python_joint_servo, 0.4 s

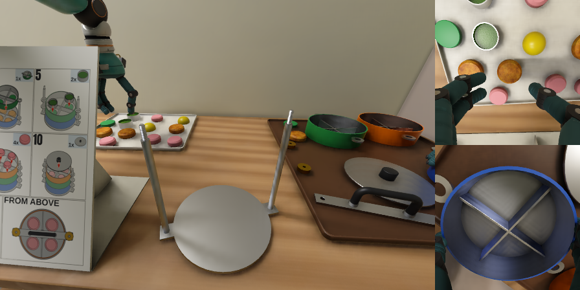R joints 83 40 -80 33 94 -73 -63, 642 -339 44, 8 -4 -100, 31 95 -2, 126, tips 0 -82 141, 12 83 141, -12 84 140. L joints 90 72 -104 58 -65 68 -76, 530 509 94, 1 0 -100, 26 -96 0, 56, tips 0 37 145, 12 -36 147, -12 -36 147. Torso joints 481. Base. Head 24 30. Camera 190 37 260, 79 35 -50, 41 -91 0
right.servo_j([1.446, 0.703, -1.404, 0.568, 1.632, -1.273, -1.103])
right.gripper.move(0.126)
right.move_thumb(0.000, -0.082, 0.141)
right.move_index(0.012, 0.083, 0.141)
right.move_middle(-0.012, 0.084, 0.140)
left.servo_j([1.565, 1.258, -1.822, 1.019, -1.127, 1.186, -1.327])
left.gripper.move(0.056)
left.move_thumb(0.000, 0.037, 0.145)
left.move_index(0.012, -0.036, 0.147)
left.move_middle(-0.012, -0.036, 0.147)
torso.move(0.481)
base.move(0.000, 0.000, 0.000)
head.move(0.422, 0.525)

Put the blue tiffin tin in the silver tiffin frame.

right.servo_j([1.507, 0.786, -1.370, 0.674, 1.630, -1.360, -1.197])
right.move_thumb(0.000, -0.056, 0.149)
right.move_index(0.012, 0.063, 0.148)
right.move_middle(-0.012, 0.063, 0.148)
left.move_thumb(0.000, 0.037, 0.146)
head.move(0.420, 0.523)
